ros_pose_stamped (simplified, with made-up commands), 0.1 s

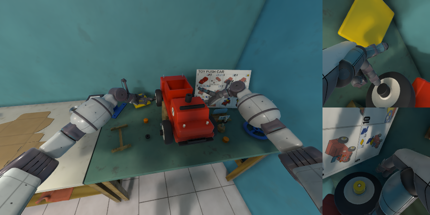R 832 -386 934, 40 92 0, 0 0 -100, 119, tips 21 -14 152, 34 130 154, 9 130 154. L 874 -29 923, 11 -98 -18, -48 -21 85, 0, tips 81 -108 104, 24 -69 156, 8 -54 93. Base. Head -9 41. Camera 215 -12 1413, 74 -11 -66, -15 -99 0
right_pose: {position: {x: 0.8321, y: -0.3862, z: 0.9337}, orientation: {x: -0.691, y: 0.143, z: -0.144, w: 0.694}}
right_gripper: {position: 0.1190}
right_thumb: {thumb_x: 0.0211, thumb_y: -0.0136, thumb_z: 0.1519}
right_index: {index_x: 0.0339, index_y: 0.1302, index_z: 0.1536}
right_middle: {middle_x: 0.0091, middle_y: 0.1298, middle_z: 0.1542}
left_pose: {position: {x: 0.8735, y: -0.0288, z: 0.9232}, orientation: {x: 0.753, y: -0.157, z: 0.202, w: 0.607}}
left_gripper: {position: 0.0000}
left_thumb: {thumb_x: 0.0808, thumb_y: -0.1077, thumb_z: 0.1036}
left_index: {index_x: 0.0242, index_y: -0.0689, index_z: 0.1562}
left_middle: {middle_x: 0.0083, middle_y: -0.0542, middle_z: 0.0932}
base: {forward: 0.0000, left: 0.0000, turn_left: 0.000}
head: {pan: -0.149, tilt: 0.722}

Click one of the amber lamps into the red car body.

right_pose: {position: {x: 0.8225, y: -0.3882, z: 0.9381}, orientation: {x: -0.704, y: 0.138, z: -0.140, w: 0.683}}
right_gripper: {position: 0.1108}
right_thumb: {thumb_x: 0.0211, thumb_y: -0.0038, thumb_z: 0.1530}
right_index: {index_x: 0.0338, index_y: 0.1245, index_z: 0.1546}
right_middle: {middle_x: 0.0091, middle_y: 0.1232, middle_z: 0.1542}
left_thumb: {thumb_x: 0.0398, thumb_y: -0.0557, thumb_z: 0.0986}
left_index: {index_x: 0.0210, index_y: -0.0638, index_z: 0.1544}
left_middle: {middle_x: 0.0083, middle_y: -0.0548, middle_z: 0.0934}
head: {pan: -0.152, tilt: 0.720}
